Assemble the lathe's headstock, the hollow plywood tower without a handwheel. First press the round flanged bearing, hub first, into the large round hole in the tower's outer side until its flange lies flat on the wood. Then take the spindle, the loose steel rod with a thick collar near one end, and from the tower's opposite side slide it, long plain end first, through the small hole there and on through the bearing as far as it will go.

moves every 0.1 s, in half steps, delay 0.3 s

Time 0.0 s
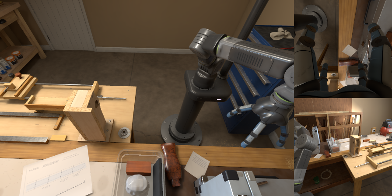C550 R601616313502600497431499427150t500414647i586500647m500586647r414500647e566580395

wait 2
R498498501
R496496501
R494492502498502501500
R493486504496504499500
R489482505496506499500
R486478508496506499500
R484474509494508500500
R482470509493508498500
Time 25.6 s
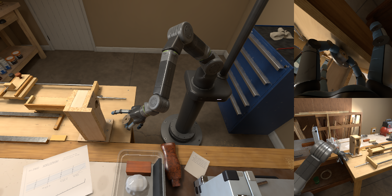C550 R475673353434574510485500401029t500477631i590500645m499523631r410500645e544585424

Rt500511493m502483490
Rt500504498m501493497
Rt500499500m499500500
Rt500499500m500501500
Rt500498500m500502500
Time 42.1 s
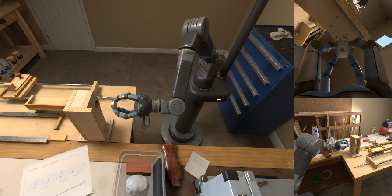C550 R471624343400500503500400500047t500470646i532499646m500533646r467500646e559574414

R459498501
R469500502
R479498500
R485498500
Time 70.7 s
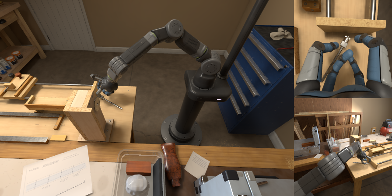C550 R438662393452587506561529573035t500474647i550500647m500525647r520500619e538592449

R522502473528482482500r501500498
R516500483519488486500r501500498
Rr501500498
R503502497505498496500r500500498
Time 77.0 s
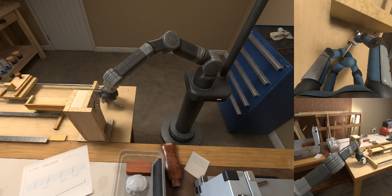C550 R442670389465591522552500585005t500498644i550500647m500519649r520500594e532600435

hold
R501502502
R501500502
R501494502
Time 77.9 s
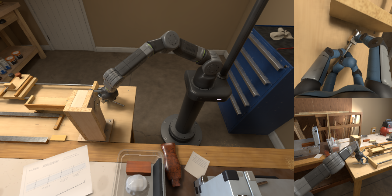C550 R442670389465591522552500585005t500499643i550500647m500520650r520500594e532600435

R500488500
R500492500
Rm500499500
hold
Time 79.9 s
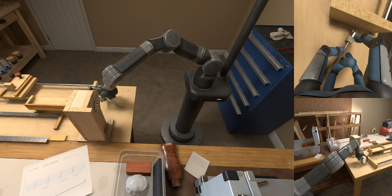C550 R442666389465591522552500585016t500490645i550500647m500522649r520500594e533599434

Rm500503500
Rm500503500
hold
Rm500500499
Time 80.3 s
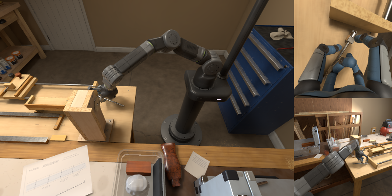C550 R442666389465591522552500585028t500482647i550500647m500526649r520500594e533599434

R502502501500494500500
R507506504500488500500m500499499
R510508506500484500500m500499499
R510510508500482500500
R508514506500484500500
R506514507500486500500
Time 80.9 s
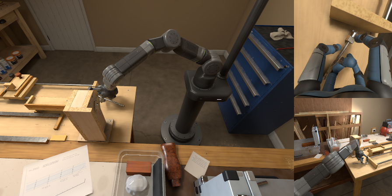C550 R442666389464591521551500586028t500482647i550500647m500526648r520500594e533598435

R502516506
R499516502
R497514503
R497512503
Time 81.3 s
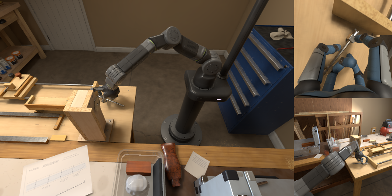C550 R443668390463591518543500590027t500482647i550500647m500526647r520500594e534597439

R496508501
hold
hold
R500500500
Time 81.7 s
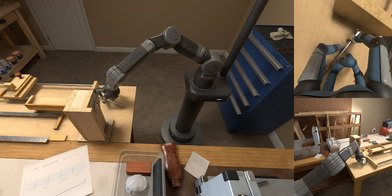C550 R443670390462591517541500591027t500482647i550500647m500526647r520500594e534597440

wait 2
Rm500496501
hold
Rm500496501
Rm500496501
Rm499496501
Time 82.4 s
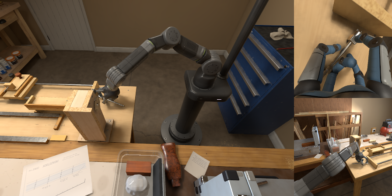C550 R443671390462591517541500591027t500482647i550500647m500525647r520500594e533597440

Rm499496501
Rm498494500
Rm498494499
hold
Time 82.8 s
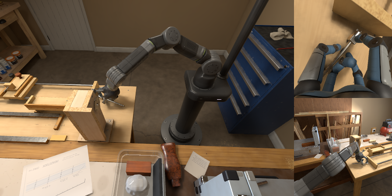C550 R443670390462591517541500591023t500482647i550500647m501521649r520500594e533597440

Rm498497499
Rm498497499
R500502500m498497499
Rm498496499
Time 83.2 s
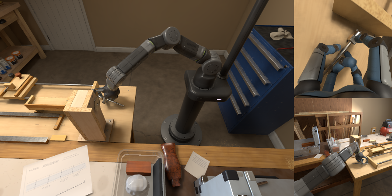C550 R443670390462591517541500591017t500482647i550500647m500515649r520500594e533597440

hold
Rm499497500
Rm499497499
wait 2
Rm498497499
Rm498496499
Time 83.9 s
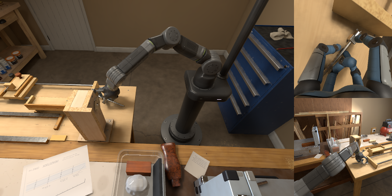C550 R443671390462591517541500591013t500482647i550500647m499511648r520500594e533597440

hold
Rm499496499
Rm499496499
hold
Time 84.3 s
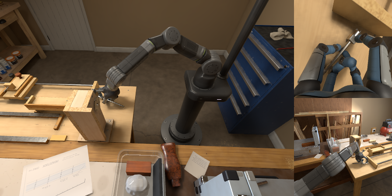C550 R443671390462591517541500591011t500482647i550500647m499509647r520500594e533597440

Rm499496499
hold
Rt500501499m498496498
Rt500502499m498496498
Rt500503498m498496498
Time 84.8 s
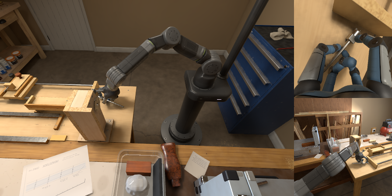C550 R443671390462591517541500591009t500482647i550500647m499506647r520500594e533597440

Rt500504498
Rt500505498
Rt500505498m499496499
Rt500506498
Rm499496498
hold
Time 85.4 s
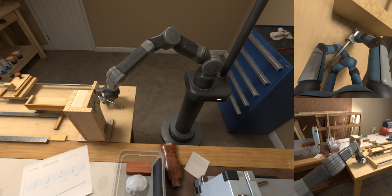C550 R443671390462591517541500591008t500482646i550500647m498506647r520500594e533597440

hold
hold
hold
hold
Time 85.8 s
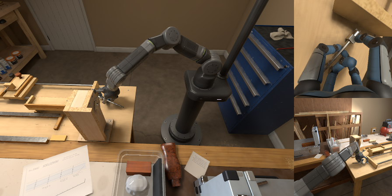C550 R443671390462591517541500591007t500483647i550500647m498506647r520500594e533597440

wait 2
R500500500
R500498500
R500494500
R500490500
R500486500
R500482500t500498501
R500482500t500495501
R500482500t500494502
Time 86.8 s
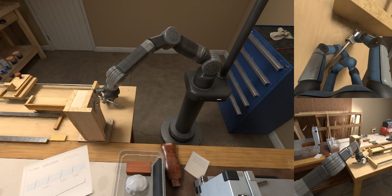C550 R443670390462591517541500591006t500485646i550500647m497506647r520500594e534597440

R500486500t500498500m499498499
R500490500t500501500
hold
Rt500502500
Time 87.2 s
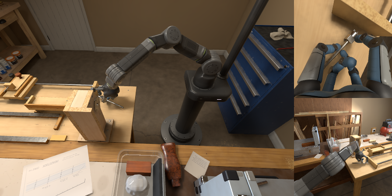C550 R443667390462591517541500591006t500480647i550500647m497502645r520500594e534596440

hold
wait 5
R500496500498504501500t500491500i477500500m504525502r465500547
R500492500497508503500t500488500i480500500m504529502r451500552
R500486500493514506500r460500541
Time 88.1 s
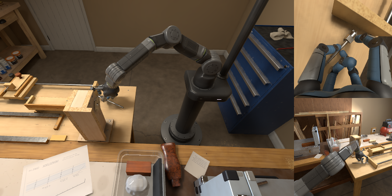C550 R443666390462591517541500591003t500482647i550500647m496501645r520500594e534596440

R498486501492518508500r469500516
R496484501491524511500
R496486499489530511500
R494488500489534511500
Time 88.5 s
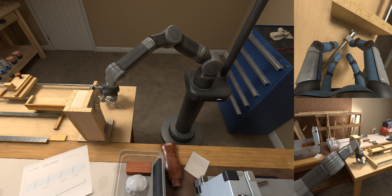C550 R443665390461591517545502589040t500471647i532500647m500527646r481500643e535595440

R492492500487538514500
R490494501485540514500
R490496501486540516500e500500494
R490496501484540517500
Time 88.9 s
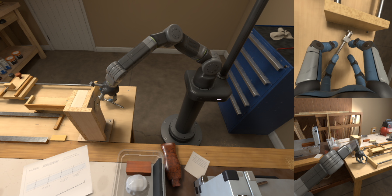C550 R442663390459589518558510581044t500470647i531500647m500530647r471500646e536594439

R488496501484542517500
R488498501484542517500
R488498501486540516500
R488498501487538514500
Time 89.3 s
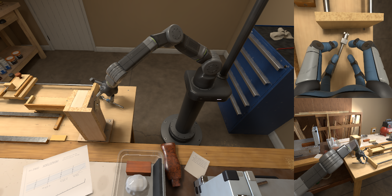C550 R440662391455587520572522566044t500470647i531500647m500530647r470500646e536593438

R490498501487534514500
R492498500489528511500
R494500502492524508500
R496498499493516506500
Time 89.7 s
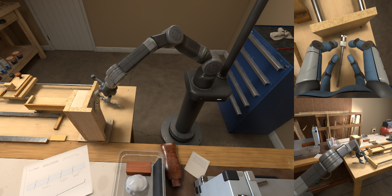C550 R438662391453585523582532547044t500470647i531500647m500530647r470500646e536593436

hold
hold
R500500500
hold
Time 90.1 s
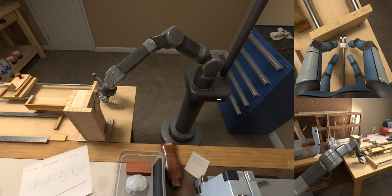C550 R437662391452584525585538535044t500470647i531500647m500530647r470500646e536594435

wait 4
R498504501
R495510504500498500500
R493518506
R491522507
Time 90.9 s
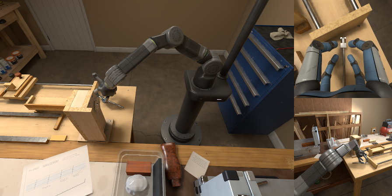C550 R437662391452584525586539534044t500470647i531500647m500530647r470500646e536594434

R489524507502498499500
R489524507
R491522507
R491520505
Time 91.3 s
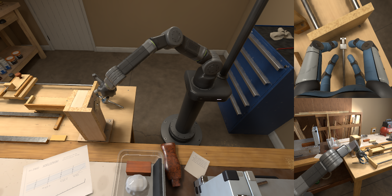C550 R436664392452584525585539535044t500470647i531500647m500530647r470500646e535595435

R493516504
R494514502
hold
hold
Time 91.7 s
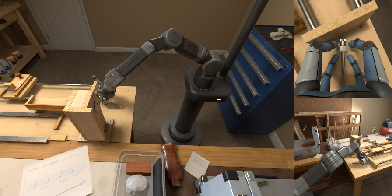C550 R435667393452584525585538536044t500470647i531500647m500530647r470500646e534596435

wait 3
R500504500t500506499i494500499m500495500r504500500
R500506500
R499508502i494500499r504500500
Rt500504500i495500500m500495500r504500500
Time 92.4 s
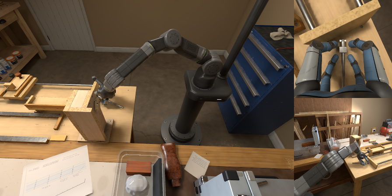C550 R435669393452584525585538536043t500471647i530500647m500530646r471500646e534597434

R499506502t500504500i496500500r504501500
R500506500t500499500i496500500m499496500
R500506500t500498500i501500500m499496500r504501500
Rm500496500r504500501
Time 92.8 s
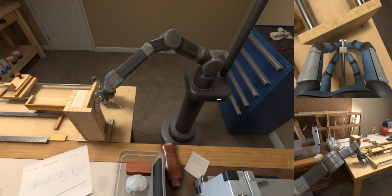C550 R434669393452584525585538536030t500477646i524500646m501523646r476499646e534598435

Rm500496501
Rm500496501r504500501
Rt500503499i495500498m499497498r503500498
Rt500509496i486500494m499489494r511501494
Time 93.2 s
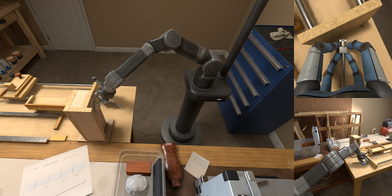C550 R434670393452584525585538536028t500475647i525500647m500519646r481500646e533598435

Rt500515493i478500490m499482489r518501489
Rt500511495i484499493m499487493r513501493
Ri486497494
Ri488495495
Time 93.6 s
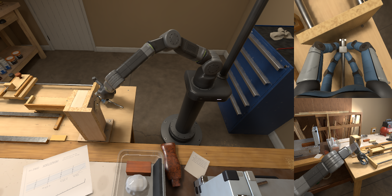C550 R434670393452584525585538536024t500476646i523501646m501516645r484500645e533598434

Ri488494495
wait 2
R500496500
R500494500i488493495m498488494
R500490500
R500484500i488492494r511502494
R502480499
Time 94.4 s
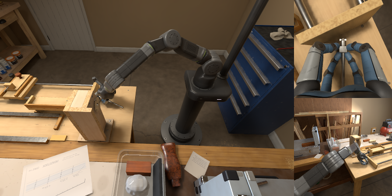C550 R434670393452584525585538536022t500477646i521502645m501515645r485499645e533598434

R502474499
R504470499t500511496i488491495m497488494
R502468499t500512494i486491493m497486492r513503493
R502470499t500514494i484490492m497484491r515503492
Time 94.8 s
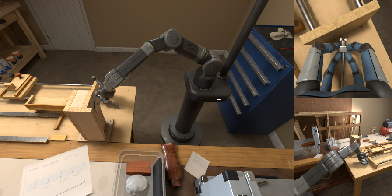C550 R434668393452584525585538536022t500477646i521502645m501515645r485499645e534597434

R502476499t500516492i481490490m497482489r517503490
R502482499
hold
Ri482489491
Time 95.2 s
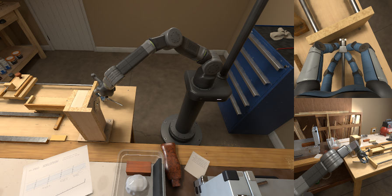C550 R435664393452584525585538536022t500477646i521502645m501515645r485499645e535596435

hold
R500500500
hold
Ri482488490m496483490r517504490
hold
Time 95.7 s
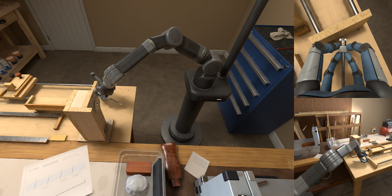C550 R435662393452584525585538536022t500477646i521502645m501515645r485499645e535595435

hold
R502488499490498503500
R502478499481498507500
R502464499470498512500i482487490r517505490
R501456498463498516500
R501454498455498519500e533458576
R503460497450498520500
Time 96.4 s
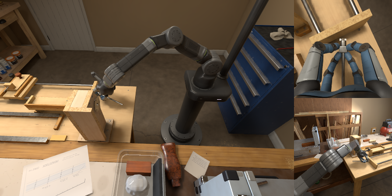C550 R435661393450584522584541535022t500477646i521502645m501515645r485499645e536594436

R503470497446498521500
R503478495446498523500
R503482495444498524500
R503486495444498524500
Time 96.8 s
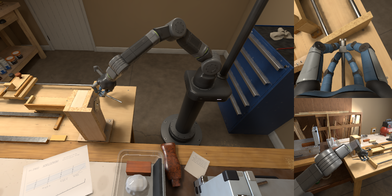C550 R435655392442582504580555526022t500477646i521501645m501515645r485499645e540587446

R503488497446496523500
R503490497448496523500i482487490m494483490e534472524
R503492497454496521500e526482518
R507498494459496516500e510504537
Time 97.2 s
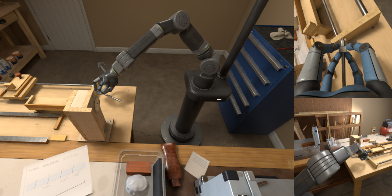C550 R435651390432571482571570508022t500477646i521501645m502515645r486500645e546582456

R509502493464496512500e491538567
R507502494466498512500e477574598
R504498493463498515500e469612621
R500490494455498519500e469642627
